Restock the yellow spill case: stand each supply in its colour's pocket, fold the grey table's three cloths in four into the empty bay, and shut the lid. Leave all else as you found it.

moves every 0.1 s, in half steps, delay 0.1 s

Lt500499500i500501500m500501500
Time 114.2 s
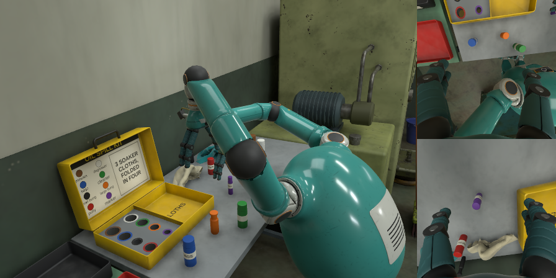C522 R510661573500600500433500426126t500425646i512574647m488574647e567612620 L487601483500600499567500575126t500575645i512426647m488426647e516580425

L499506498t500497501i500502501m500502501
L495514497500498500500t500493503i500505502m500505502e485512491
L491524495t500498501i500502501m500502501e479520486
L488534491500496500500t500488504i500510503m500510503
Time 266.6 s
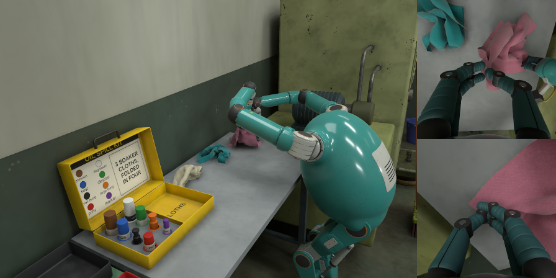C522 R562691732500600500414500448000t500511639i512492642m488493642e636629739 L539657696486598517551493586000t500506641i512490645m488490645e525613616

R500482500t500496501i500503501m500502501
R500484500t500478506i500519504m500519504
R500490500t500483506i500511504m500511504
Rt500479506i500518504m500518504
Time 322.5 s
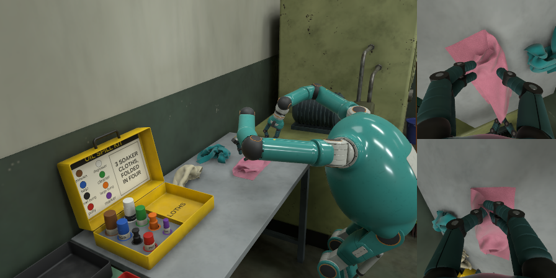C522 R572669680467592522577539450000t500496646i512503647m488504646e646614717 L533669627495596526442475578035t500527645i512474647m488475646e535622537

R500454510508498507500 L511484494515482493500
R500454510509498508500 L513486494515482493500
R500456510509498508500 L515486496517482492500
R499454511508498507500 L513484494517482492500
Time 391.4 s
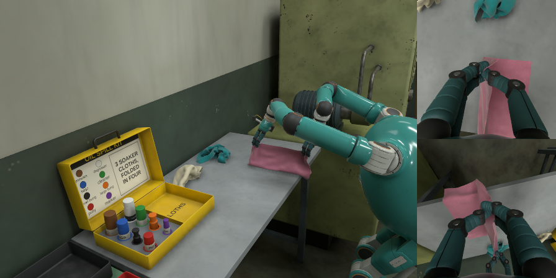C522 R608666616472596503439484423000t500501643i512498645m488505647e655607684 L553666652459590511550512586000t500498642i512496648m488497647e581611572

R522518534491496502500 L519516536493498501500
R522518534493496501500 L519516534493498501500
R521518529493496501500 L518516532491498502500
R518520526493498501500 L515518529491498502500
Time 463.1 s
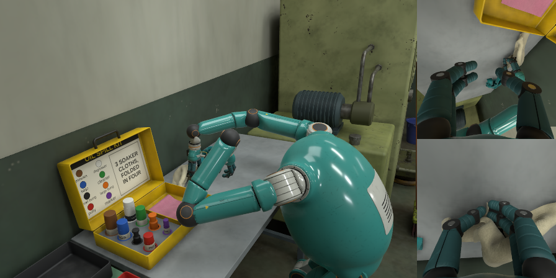C522 R471692620497600496452495413000t500491646i512511647m488507647e546625636 L501655559482582555411463526032t500525646i512476646m488476646e473660491

Rt500506500i500495500m500494500
Rt500502499i500494499m500493499
Ri500493499m500497498
Ri500492499m500497498
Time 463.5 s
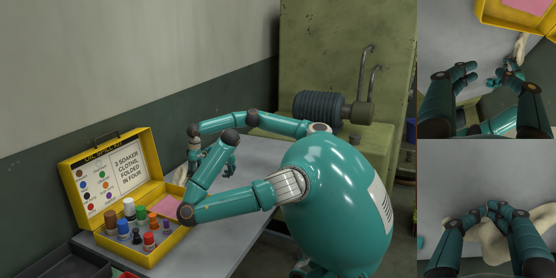C522 R471691620497600496452495413000t500490647i512508648m488506648e546625636 L501655559482582555411463526032t500525646i512476646m488476646e473660491

Ri500492499
Rt500509496i500493496m500492497
Rt500522489i500484491m500482492
Rt500532480i500476485m500473485
Rt500535477i500473484m500471483
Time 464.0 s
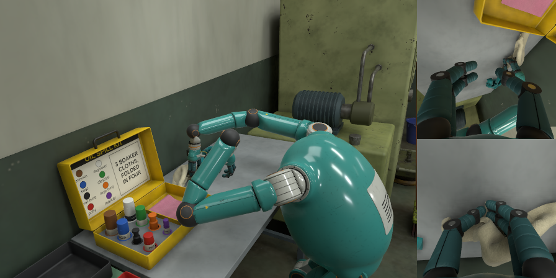C522 R471692620497600496452495413000t500491646i512506647m488506648e546625636 L501655559482582555411463526032t500525646i512476646m488476646e473660491

hold
Rt500534477
Rt500529479m500473484
Rt500528480i500482489
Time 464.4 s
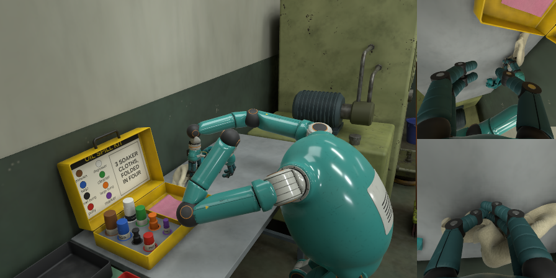C522 R471692620497600496452495413000t500496644i512498644m488504647e546625636 L501655559482582555411463526032t500525646i512476646m488476646e473660491

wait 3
R502498499
R504492499
R506484498
R510478497
R513474494502500503500
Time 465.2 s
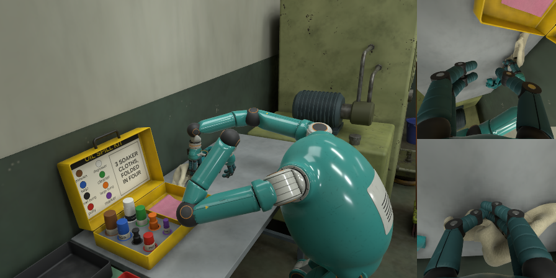C522 R472689620498600496452495413000t500496644i512498644m488504647e547623637 L501655559482582555411463526032t500525646i512476646m488476646e473660491

R516470495504500505500
R521470494503500508500
R522474495503500508500
R522474493505500506500
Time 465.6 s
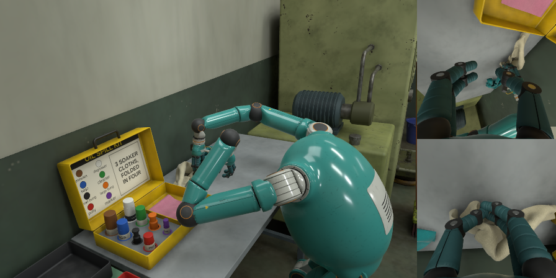C522 R476683619492600499452496413000t500496644i512498644m488504647e552618642 L501655559482582555411463526032t500525646i512476646m488476646e473660491

R521474491505500506500
R519478495502500506500
R515482496501500504500
R510488497502500503500
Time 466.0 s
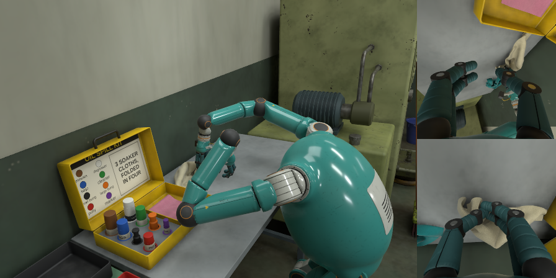C522 R481677617487599502452496412000t500497644i512498644m488504647e556614646 L501655559482582555411463526032t500525646i512476646m488476646e473660491

R508492497
hold
hold
hold
hold
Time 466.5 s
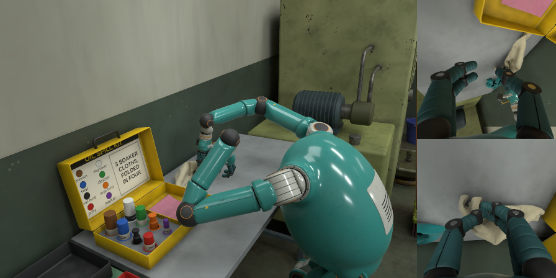C522 R481677617487599502452496412000t500497644i512498644m488504647e557613646 L501655559482582555411463526032t500525646i512476646m488476646e473660491

R500500500501500502500
hold
R501496502
R504488502500500503500
R510476500
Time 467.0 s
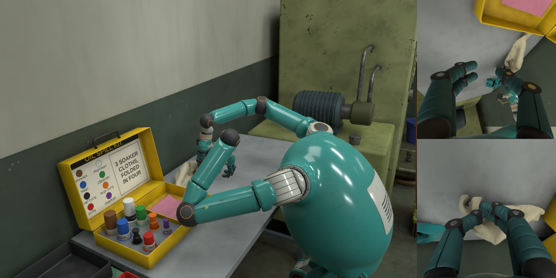C522 R481676617486599503452496412000t500497644i512498644m488504647e558612647 L501655559482582555411463526032t500525646i512476646m488476646e473660491

R514464499501500504500e517474505 L500500500
R516454500502500506500e523468507
R518448501502500509500e530470512
R520444499502500509500e529472510
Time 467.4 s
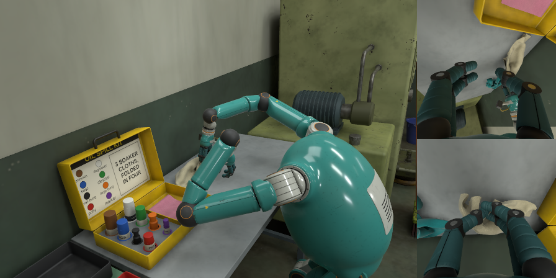C522 R485666617481598504452494412000t500497644i512498644m488504647e563606649 L501655559482582555411463526032t500525646i512476646m488476646e473660491

R521446501501500507500e530472509
R523444500501500507500
R524444501503500508500
R527446502503500508500
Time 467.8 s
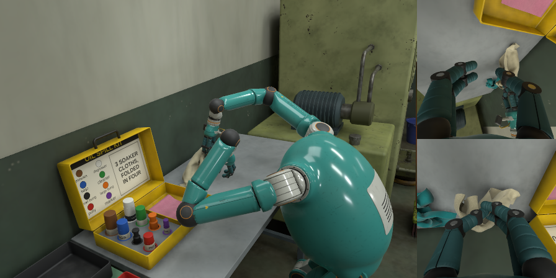C522 R489655617475597505453492412000t500497644i512498644m488504647e570600651 L501655559482582555411463526032t500525646i512476646m488476646e473660491

R527448502501500507500
R528446503502500509500
R531448504502500509500
R532448502502500509500
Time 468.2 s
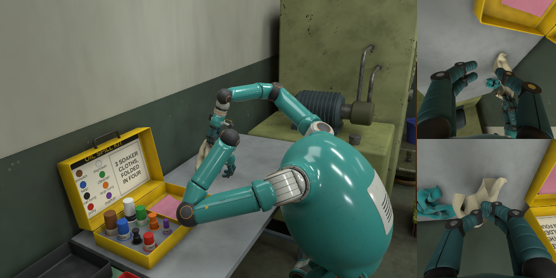C522 R495643618469595507453491412000t500497644i512498644m488504647e578596653 L501655559482582555411463526032t500525646i512476646m488476646e473660491

R532450502502500509500e538478506
R532450502502500509500e539478505
R532450502501500507500e538482506
R534450504501500507500
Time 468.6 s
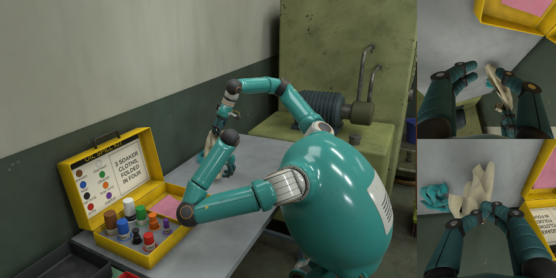C522 R502632619463592508454489412000t500497644i512498644m488504647e587591655 L501655559482582555411463526032t500525646i512476646m488476646e473660491

R532450505502500509500
R534452504503500508500
R535450506502500509500t500527481
R536452507502500509500
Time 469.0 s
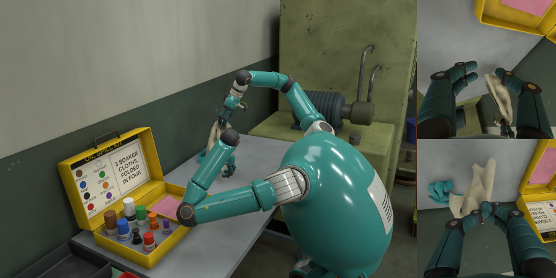C522 R510620620457590509455487412000t500497644i512498644m488504647e595589656 L501655559482582555411463526032t500525646i512476646m488476646e473660491

R537454509502500509500
R537456511502500509500e532504508
R537456511502500509500e533506510
R538458513502500509500
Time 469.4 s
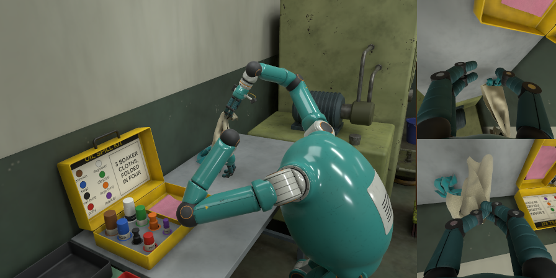C522 R518610622450586510456485412000t500497644i512498644m488504647e602590658 L501655559482582555411463526032t500525646i512476646m488476646e473660491

R541456513500500510500
R541458513499500508500
R540458515502500509500
R537462514502500509500e525508506
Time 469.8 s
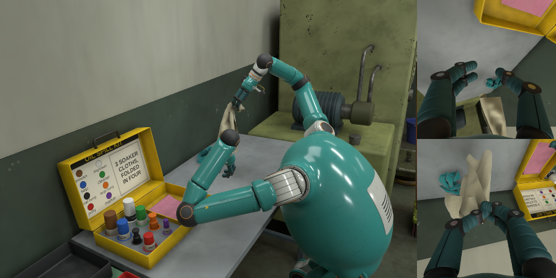C522 R528599625443582511457482412000t500497644i512498644m488504647e611590659 L501655559482582555411463526032t500525646i512476646m488476646e473660491

R531468511501500507500e518510506
R525476509501500504500
R517482505500500503500
R508490504
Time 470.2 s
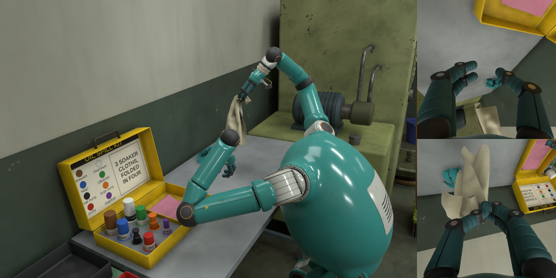C522 R533594627440579511458480411000t500497644i512498644m488504647e614591660 L501655559482582555411463526032t500525646i512476646m488476646e473660491

R501496502501500502500
hold
R500500500
hold
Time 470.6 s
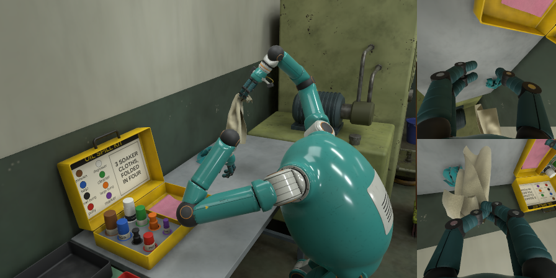C522 R533593627439579511458480411000t500497644i512498644m488504647e615591660 L501655559482582555411463526032t500525646i512476646m488476646e473660491

hold
hold
hold
hold
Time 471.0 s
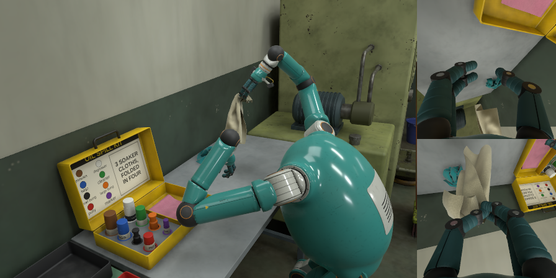C522 R533593627439579511458480411000t500497644i512498644m488504647e615591660 L501655559482582555411463526032t500525646i512476646m488476646e473660491

hold
hold
hold
hold
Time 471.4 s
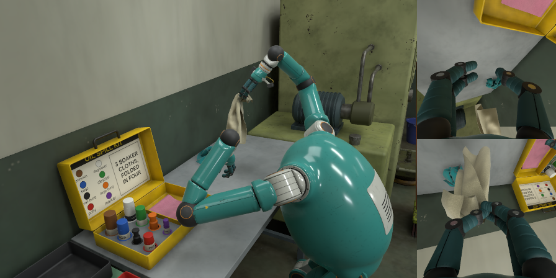C522 R533593627439579511458480411000t500497644i512498644m488504647e615591660 L501655559482582555411463526032t500525646i512476646m488476646e473660491

hold
hold
hold
hold
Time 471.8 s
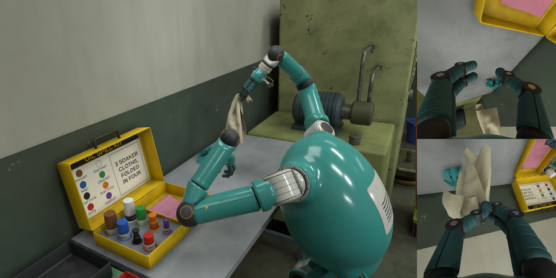C522 R533593627439579511458480411000t500497644i512498644m488504647e615591660 L501655559482582555411463526032t500525646i512476646m488476646e473660491

hold
hold
hold
hold
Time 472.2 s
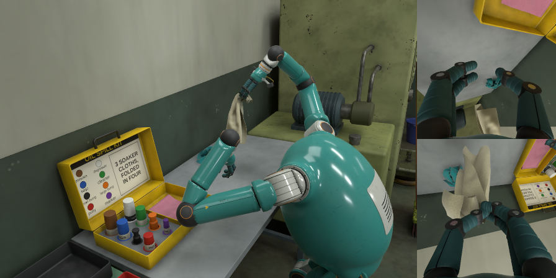C522 R533593627439579511458480411000t500497644i512498644m488504647e615591660 L501655559482582555411463526032t500525646i512476646m488476646e473660491

hold
hold
hold
hold
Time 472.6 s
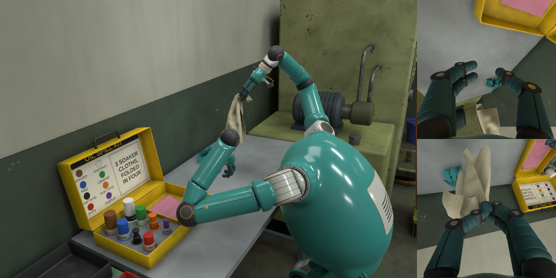C522 R533593627439579511458480411000t500497644i512498644m488504647e615591660 L501655559482582555411463526032t500525646i512476646m488476646e473660491

hold
hold
hold
hold
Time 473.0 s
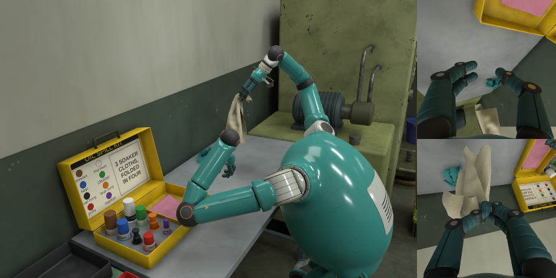C522 R533593627439579511458480411000t500497644i512498644m488504647e615591660 L501655559482582555411463526032t500525646i512476646m488476646e473660491

hold
hold
hold
hold
B498498500
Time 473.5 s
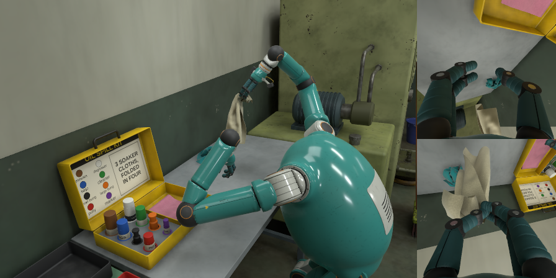C522 R533593627439579511458480411000t500497644i512498644m488504647e615591660 L501655559482582555411463526032t500525646i512476646m488476646e473660491

B491494500
B481488500
B471482500
B462476500
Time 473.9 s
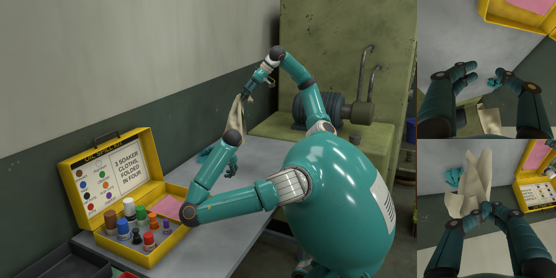C522 R539593628440579511458480411000t500497644i512498644m488504647e624591660 L507656559483582555411463526032t500525646i512476646m488476646e482660491

B456472500
B451469500
B448467500
B447466500
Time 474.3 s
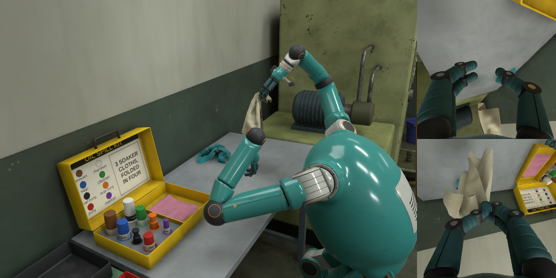C522 R564593628440579511458480411000t500497643i512498644m488504647e649591660 L531655559482582555411463526032t500525646i512476646m488476646e507660492

B448466500
R500500500 B451468500
B455471500
B461475500
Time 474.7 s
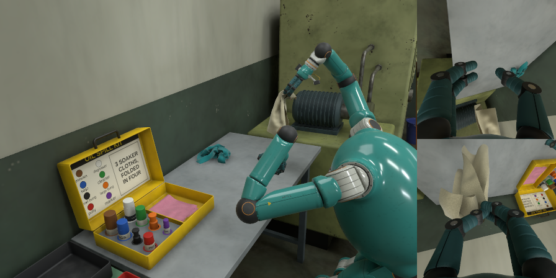C522 R591593628439579511458480411000t500497643i512498644m488504647e675591661 L559655560482582555411463526032t500525646i512476646m488476646e533660492

B469480500
B478486500
B488492500
hold
